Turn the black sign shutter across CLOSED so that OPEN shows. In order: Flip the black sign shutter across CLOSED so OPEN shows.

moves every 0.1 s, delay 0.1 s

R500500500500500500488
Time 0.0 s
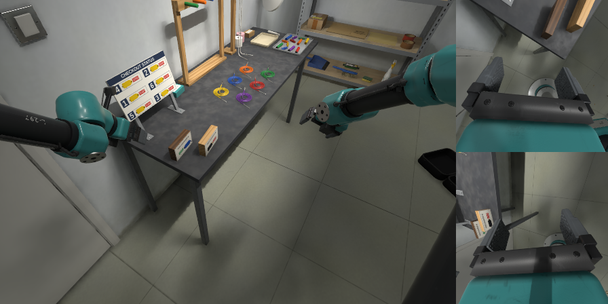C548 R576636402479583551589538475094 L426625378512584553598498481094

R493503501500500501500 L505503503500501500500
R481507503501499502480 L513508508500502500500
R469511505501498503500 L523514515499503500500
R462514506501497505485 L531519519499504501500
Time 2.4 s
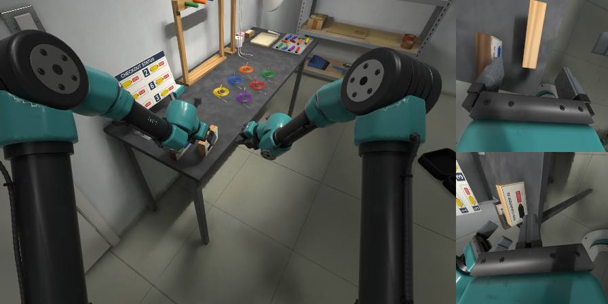C548 R512663413438567541567573484000 L477655410520587546592500461094

R493509504498498503500 L499510503500500500472
R489513506497498506500 L499516504
R484515507496497507500 L500519504500499500475
R482515509496497507500 L501517504
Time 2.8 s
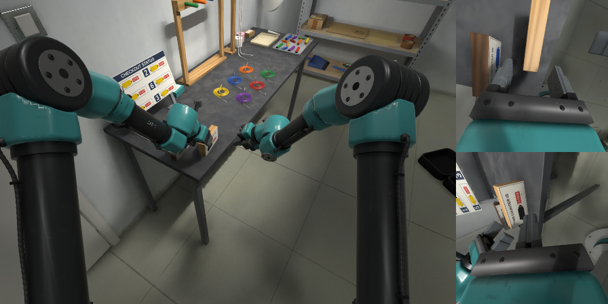C548 R508667415433564537563576483000 L476660411519587546592500461060

R481514509496497507500 L501513503500499500484
R483511507496497507500 L500506501
R486509506497498506500 L500503500500500499460
R490506504498499504500
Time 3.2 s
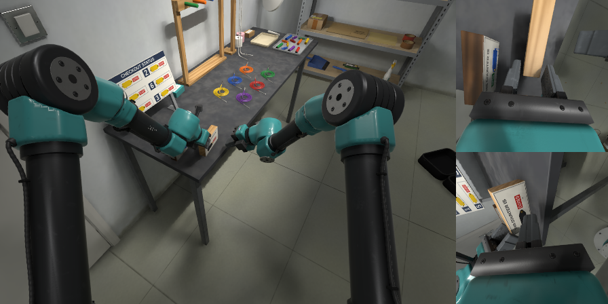C548 R500673418425559530556581481000 L477665412519587546593500462036

R495502502
R498501501
hold
R500500500
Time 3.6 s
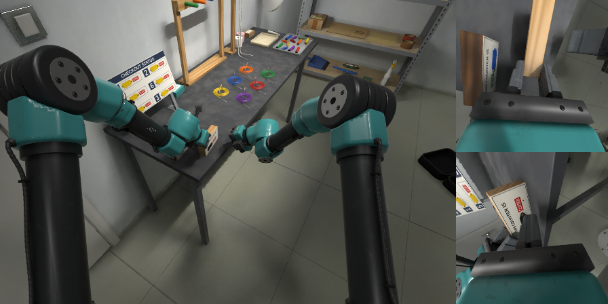C548 R498674419424558529554582480000 L477665412519587546592500462030

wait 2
R495502493
R489505486
R483508481
R481509479
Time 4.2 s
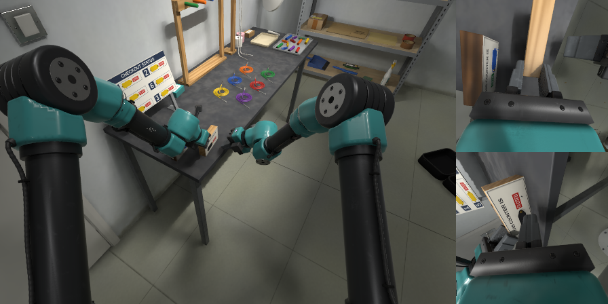C548 R496675416424558529554582480000 L477665412519587546592500462030

R477509479500501500500
R476509482
R477506489
R481503497
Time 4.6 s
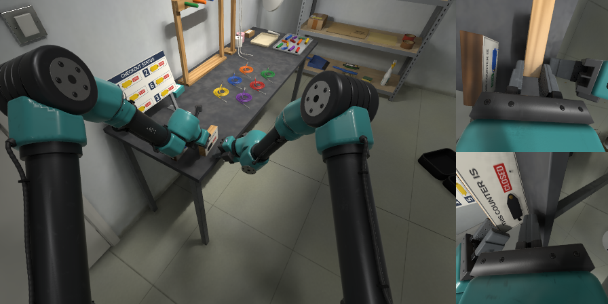C548 R487679407424558530554582480000 L477665412519587546592500462030

R487501501
R492500502
R497497502502499500500
R499494501505496499500
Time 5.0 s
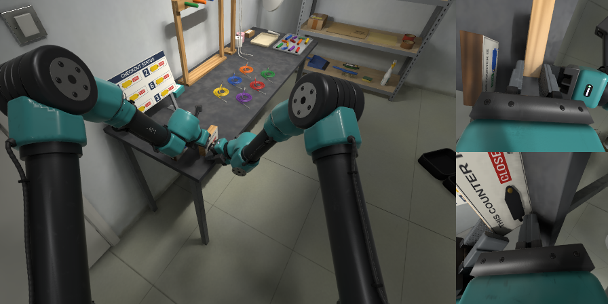C548 R480680407424558530554582480000 L476665412519587546593500462030

R501490502509493496500
R502489503512491495500
R502494500514490495500
R500500496515489494500
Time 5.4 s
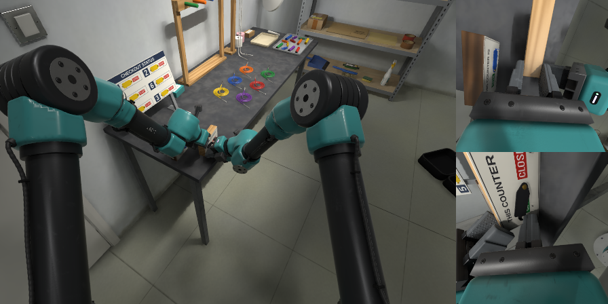C548 R481676407424558530559581494000 L476665412519587546593500462030

R500499496514489494500
R501495500513490495500
R503491505513491495500
R504488509511492496500
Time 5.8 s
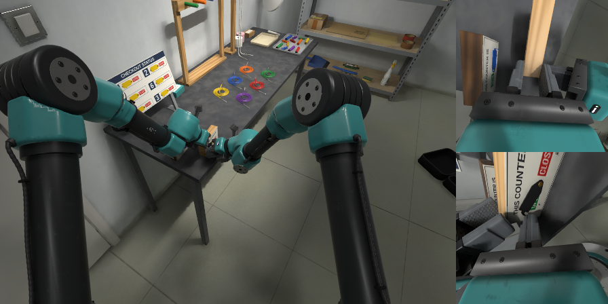C548 R481675406424557530564574521000 L477665412519587546592500462030

R505487511505496498500
R505489512498501500500
R505490512492506503500
R505491513488509505500
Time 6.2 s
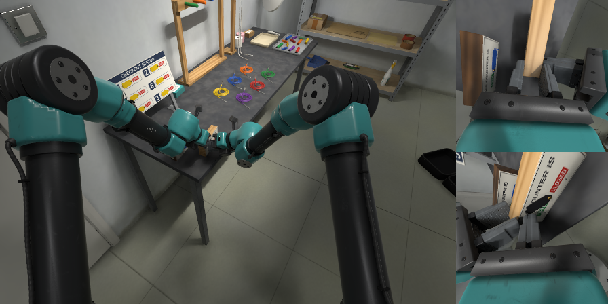C548 R483670411424558530565571528000 L477665412519587546592500462030

R505494513487510506500
R505496514486510506500
R505499513486510505500
R505501513487511505500
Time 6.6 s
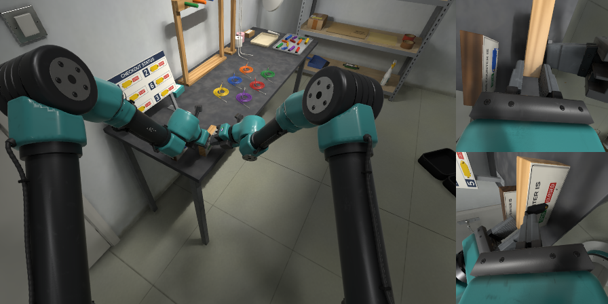C548 R485667416424557529562579507000 L477665412519587546592500462030

R503503512487511506500
R503503509488509505500
R503499503492505503500
R503495498497502501500
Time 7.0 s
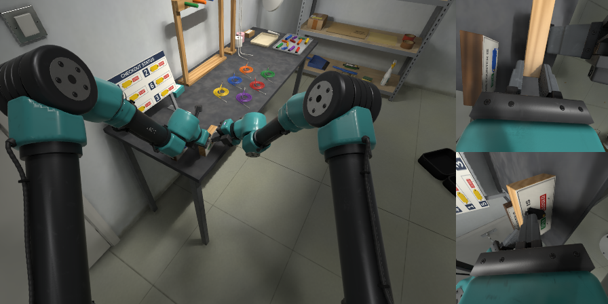C548 R486668421424557530555582482000 L477665412519587546592500462030

R504495500
R504499506
R504506514
R503510518
